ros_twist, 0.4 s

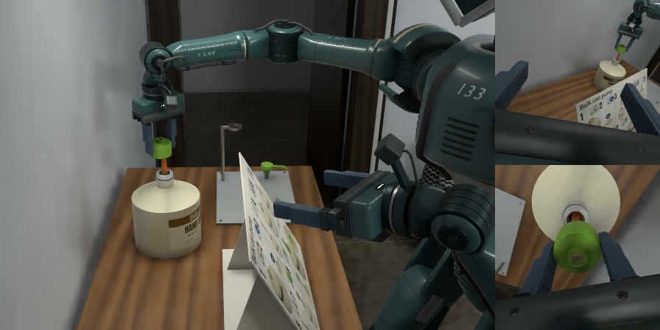R 579 -419 252, 0 -1 -100, 89 45 0, 50. L 440 195 437, 59 -78 -19, -80 -60 -2, 110. Base. Camera 694 850 821, -22 -87 -44, -97 24 1

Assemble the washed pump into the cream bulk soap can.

right_twist: {linear: {x: -0.012, y: 0.021, z: -0.087}, angular: {x: 0.00, y: 0.00, z: 0.00}}
right_gripper: {position: 0.040}
left_twist: {linear: {x: 0.000, y: 0.000, z: 0.000}, angular: {x: 0.00, y: 0.00, z: 0.00}}
left_gripper: {position: 0.110}
cmd_vel: {linear: {x: 0.000, y: 0.000}, angular: {z: 0.000}}
